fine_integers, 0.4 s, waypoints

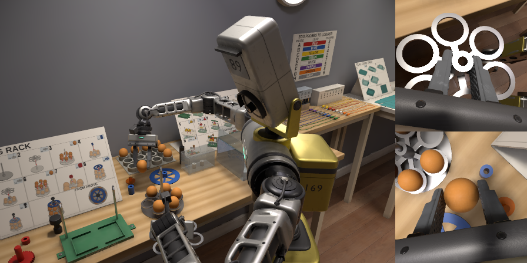R 487 -260 1001, 0 46 -89, 100 0 0, 42. L 304 92 987, 2 -72 -70, -100 -3 0, 23. Base. Camera 198 770 1617, 6 -91 -41, -100 -7 0
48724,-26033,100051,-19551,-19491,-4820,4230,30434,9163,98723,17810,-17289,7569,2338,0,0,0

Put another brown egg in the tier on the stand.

44365,-14431,97945,-13884,-23182,-3464,3745,30426,9165,98828,17798,-17279,7588,0,1,-3,-1
